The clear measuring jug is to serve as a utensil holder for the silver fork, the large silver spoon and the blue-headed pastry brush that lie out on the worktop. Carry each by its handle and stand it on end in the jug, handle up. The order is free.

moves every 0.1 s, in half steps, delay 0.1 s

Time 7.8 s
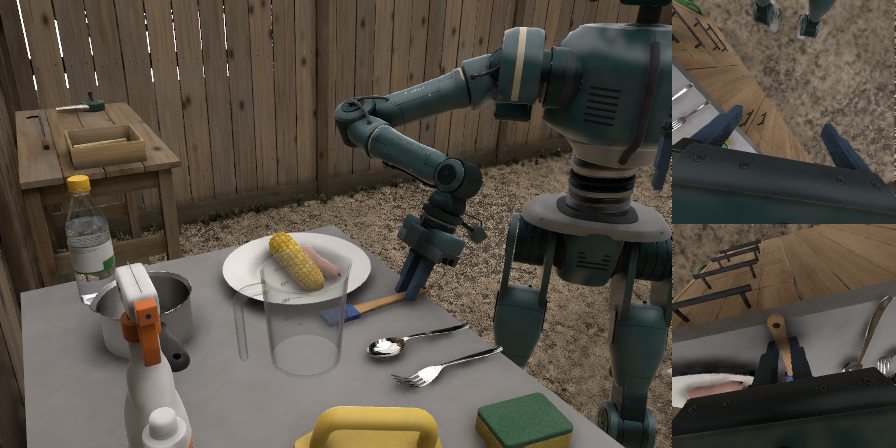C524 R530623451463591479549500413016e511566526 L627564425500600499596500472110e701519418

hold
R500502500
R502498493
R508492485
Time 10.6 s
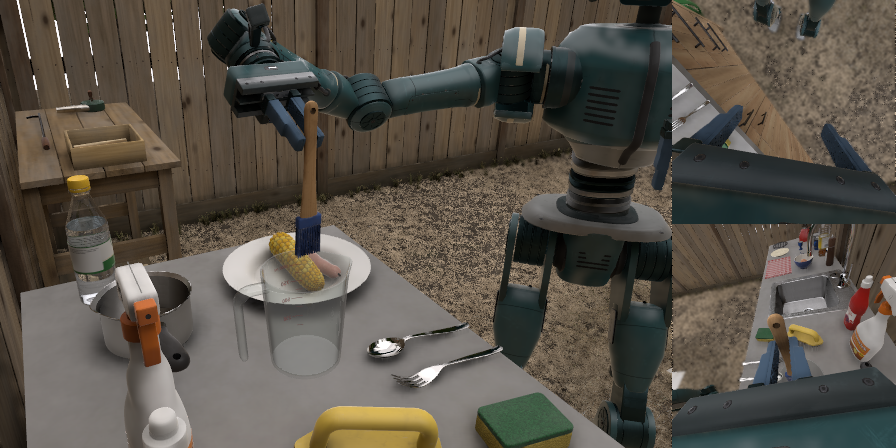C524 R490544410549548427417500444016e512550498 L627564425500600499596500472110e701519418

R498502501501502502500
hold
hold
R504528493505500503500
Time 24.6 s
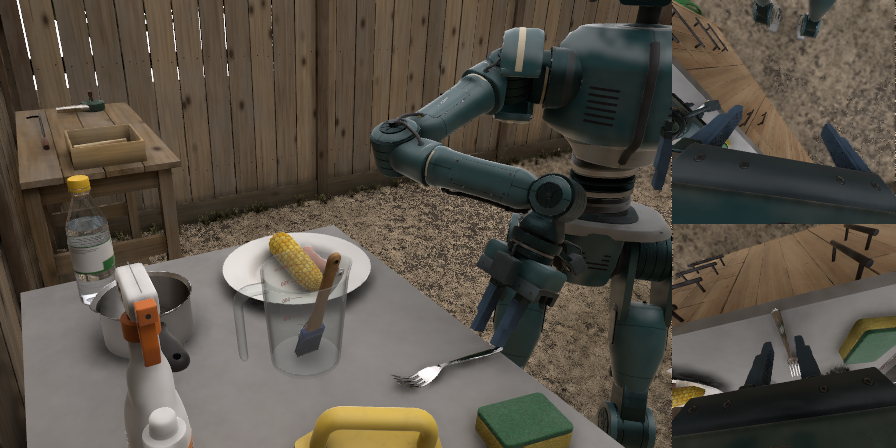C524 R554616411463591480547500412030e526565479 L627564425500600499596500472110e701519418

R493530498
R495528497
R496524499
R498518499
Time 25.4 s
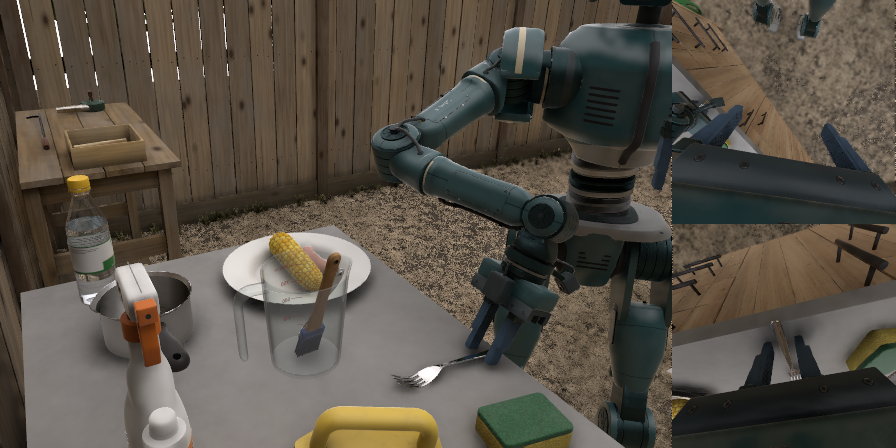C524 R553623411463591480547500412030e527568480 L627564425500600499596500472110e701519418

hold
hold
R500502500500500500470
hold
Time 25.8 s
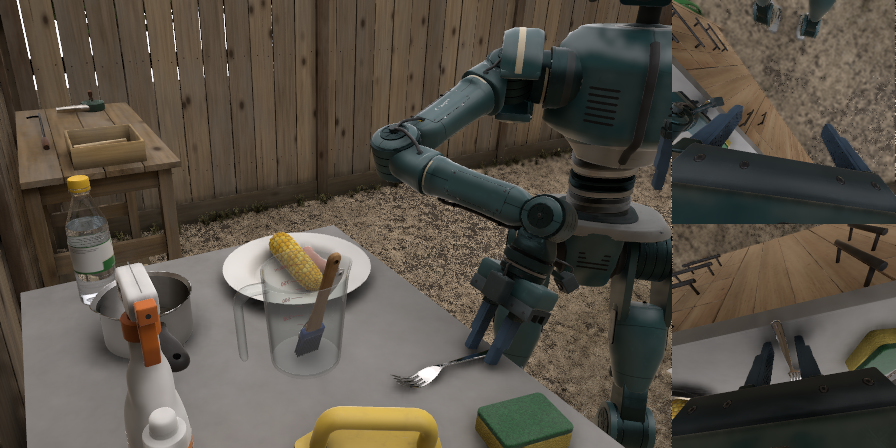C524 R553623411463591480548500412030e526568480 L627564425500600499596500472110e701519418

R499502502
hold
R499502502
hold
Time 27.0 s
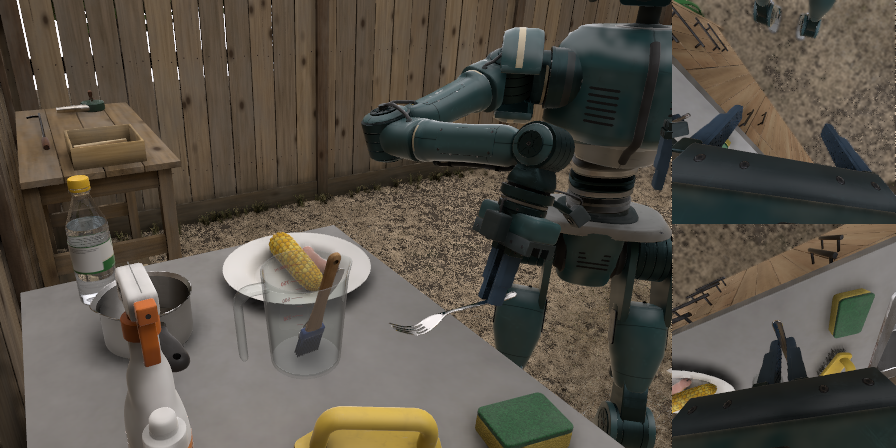C524 R553597411479595479535488407009e522560481 L627564425500600499596500472110e701519418

R481382499487534450500
R473384500486536446500
R463390501485538444500
R452396500484538442500
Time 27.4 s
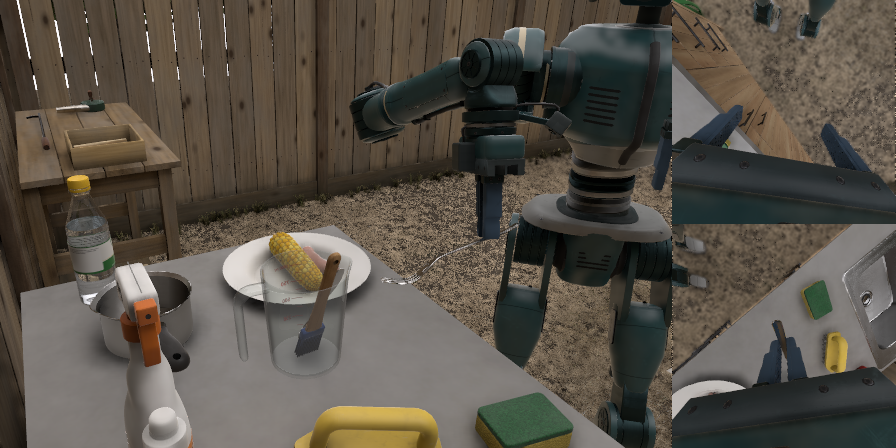C524 R549572411508596472503472404009e517553487 L627564425500600499596500472110e701519418

R440408502484540442500
R428418503484540442500
R415428503484538442500
R402438500485538444500
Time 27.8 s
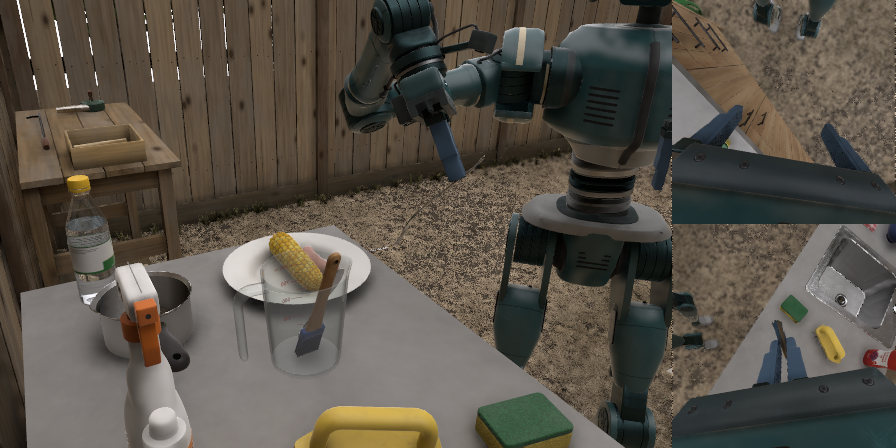C524 R536553411536582456464469412009e513551496 L627564425500600499596500472110e701519418

R392452501486536446500
R386464503487534450500
R382478502488532453500
R384488502490528459500
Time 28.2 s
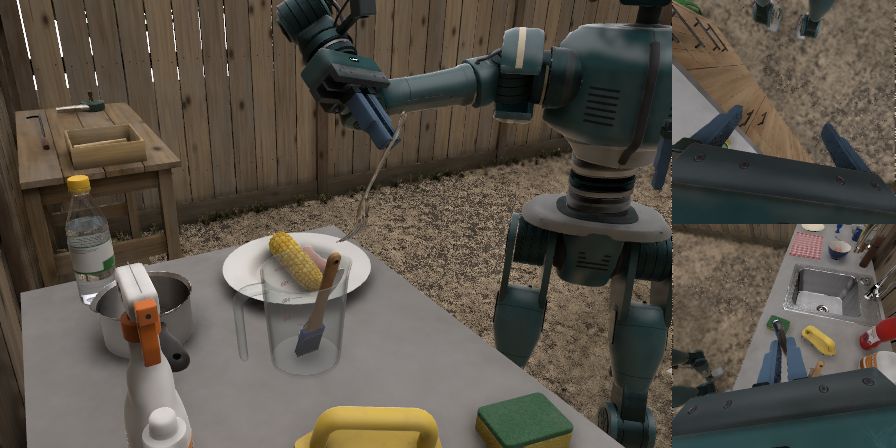C524 R513544412551560438434481428009e510551504 L627564425500600499596500472110e701519418

R390498502491526465500
R400504501493522471500
R421514501495516476500
R440520502495512483500
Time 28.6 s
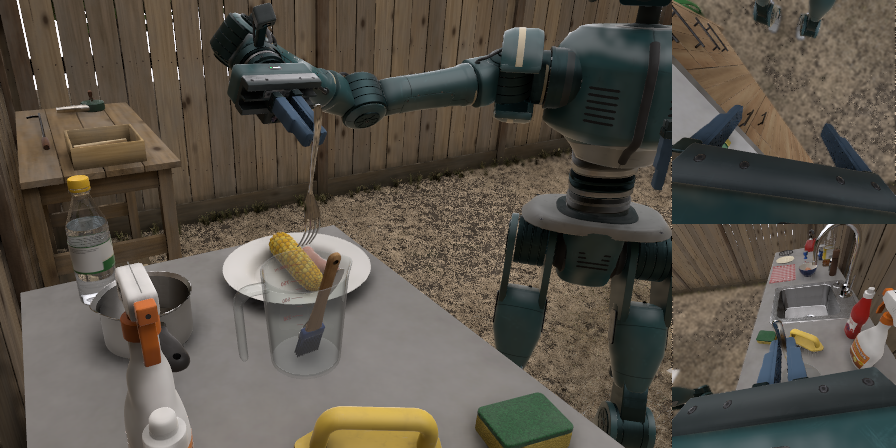C524 R490543412552542426419496441009e510550502 L627564425500600499596500472110e701519418

R462518499497508490500
R483510499
hold
hold
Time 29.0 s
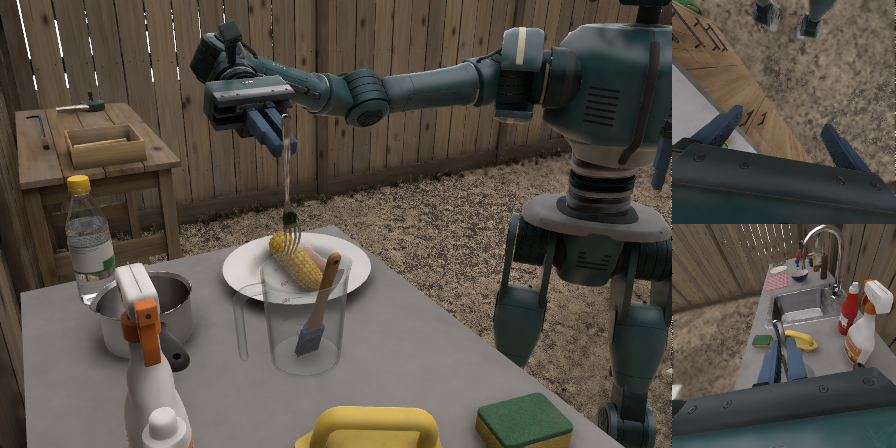C524 R484546412551538423417500445009e511549499 L627564425500600499596500472110e701519418

hold
R503530495505500503500
R507562488510500505500
R511588480513500509500
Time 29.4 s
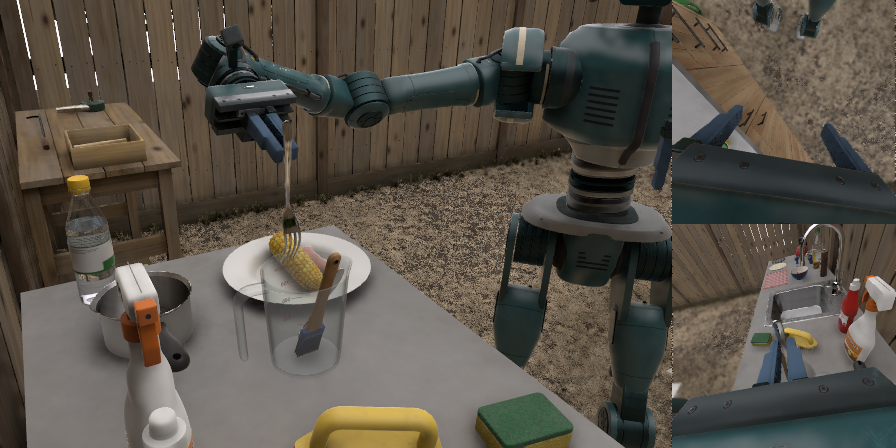C524 R484550411550540424417500445009e511549499 L627564425500600499596500472110e701519418

R512600478516500510500
R512604478516500512500
R511600480516500512500
R509588483516500510500
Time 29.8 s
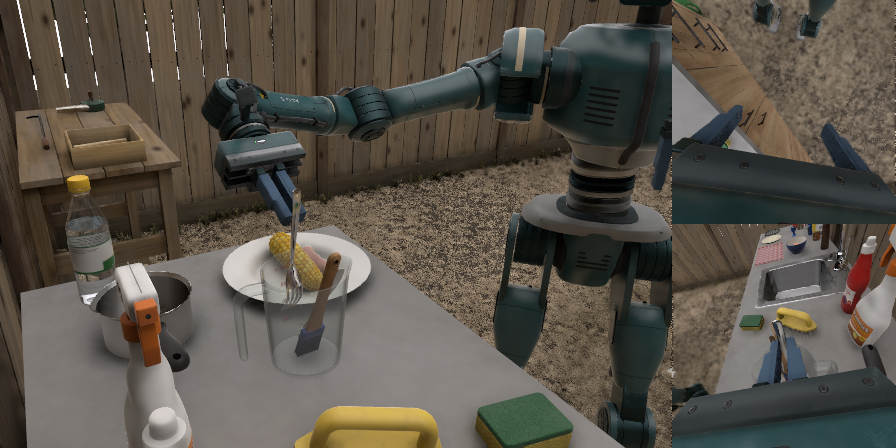C524 R486570407547552429417500445009e512555498 L627564425500600499596500472110e701519418

R508576485512500507500
R505556488508500506500
R504540493506500505500
R503522495
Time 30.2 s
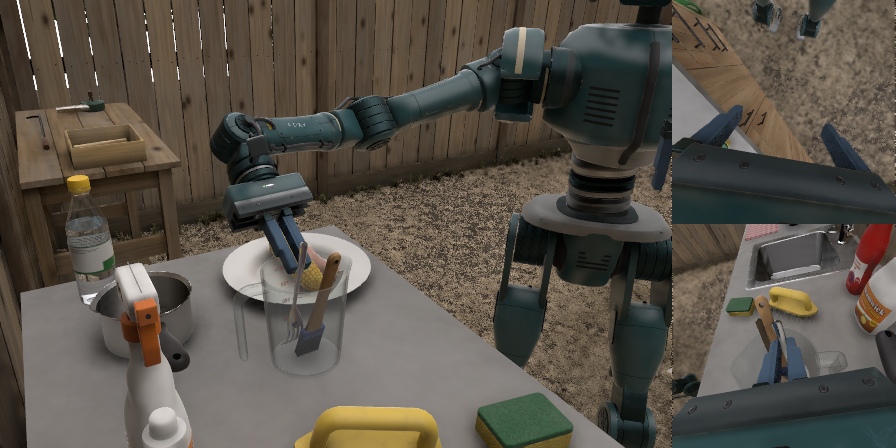C524 R488585404544559433417500445009e514559495 L627564425500600499596500472110e701519418

R501508498502500501500
R500500500
hold
R498498501500500500525
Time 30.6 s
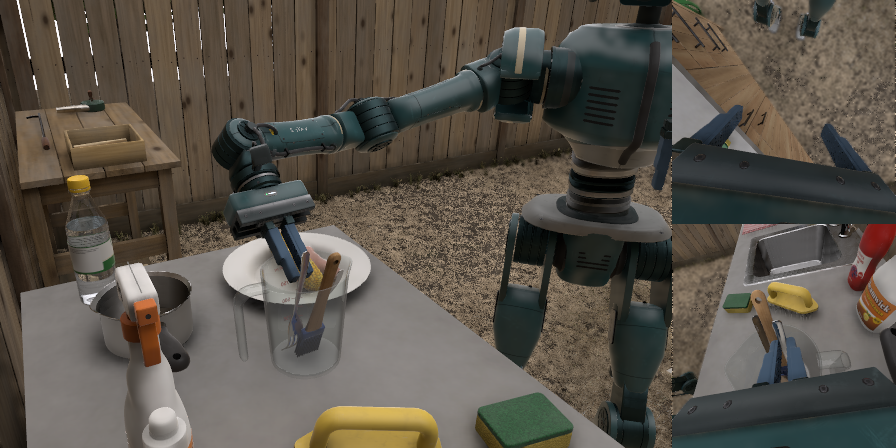C524 R488587403544561434417500445009e515559494 L627564425500600499596500472110e701519418

hold
hold
hold
hold
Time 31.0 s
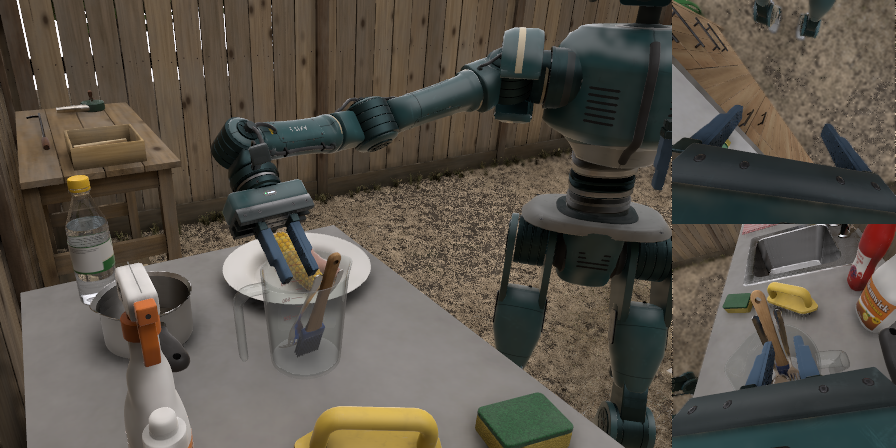C524 R488586403544561434417500445032e515559494 L627564425500600499596500472110e701519418

hold
R499498502
R492480515
R482460529
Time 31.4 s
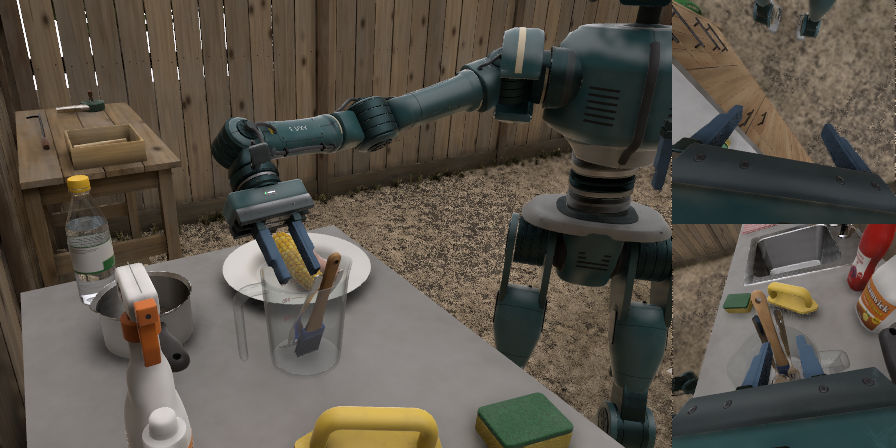C524 R488586404544561434417500445034e515559494 L627564425500600499596500472110e701519418

R473440542
R470432545
R468430547
R470436545499500498500
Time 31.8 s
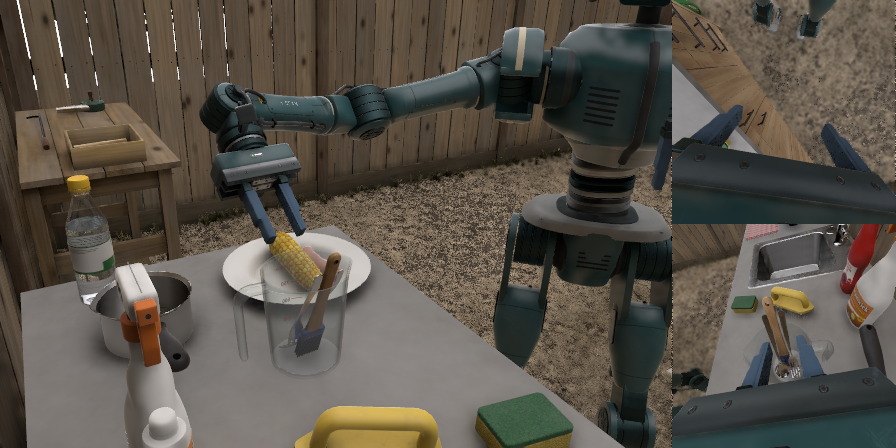C524 R482574412544561434417500445034e512555499 L627564425500600499596500472110e701519418

R474444539
R478454532
R489472518
hold
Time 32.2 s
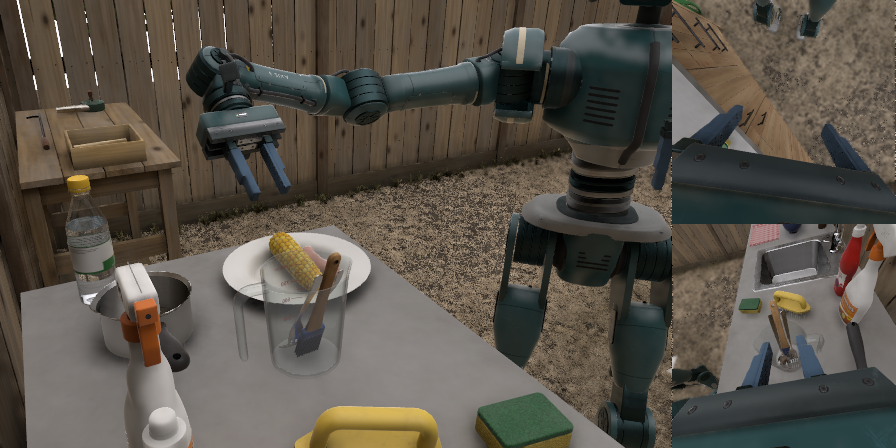C524 R477563420544560434417500445034e511548501 L627564425500600499596500472110e701519418

hold
hold
hold
hold
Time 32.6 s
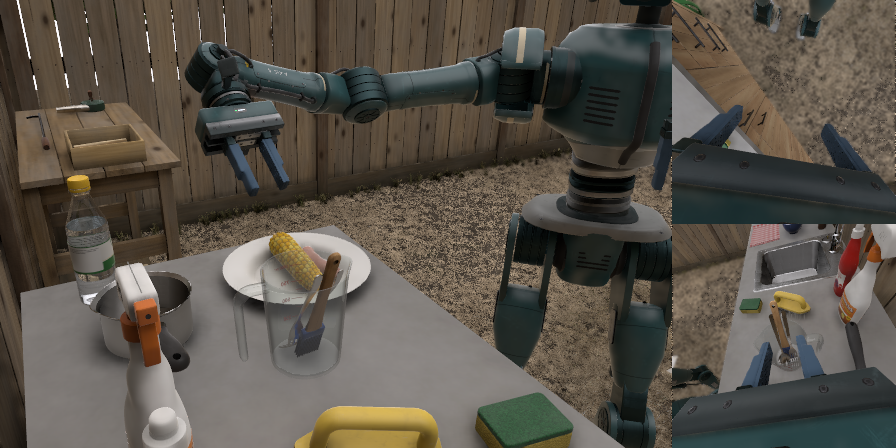C524 R477562420544561434417500445034e511547501 L627564425500600499596500472110e701519418

R500500500
hold
hold
hold
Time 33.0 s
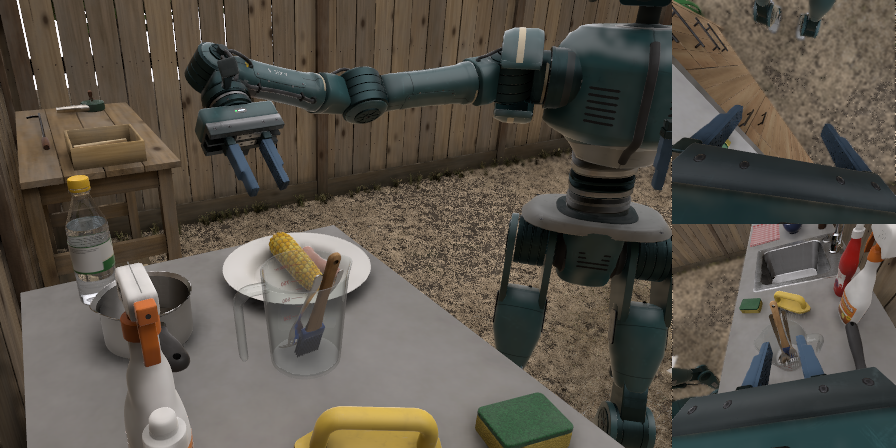C524 R477562420544561434417500445034e511547501 L627564425500600499596500472110e701519418

hold
hold
hold
hold
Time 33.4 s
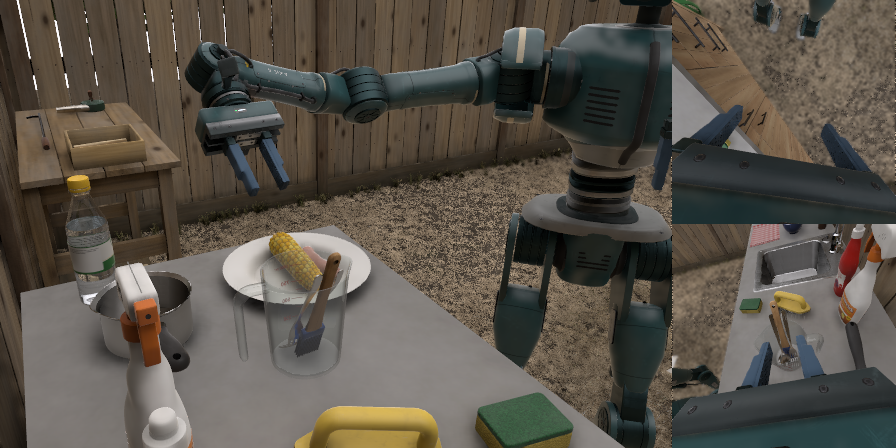C524 R477562420544561434417500445034e511547501 L627564425500600499596500472110e701519418

hold
hold
hold
hold
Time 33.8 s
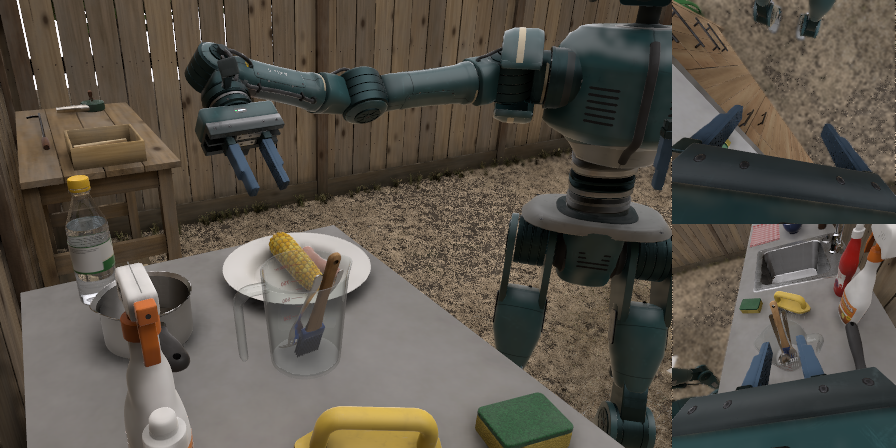C524 R477562420544560434417500445034e511547501 L627564425500600499596500472110e701519418

done
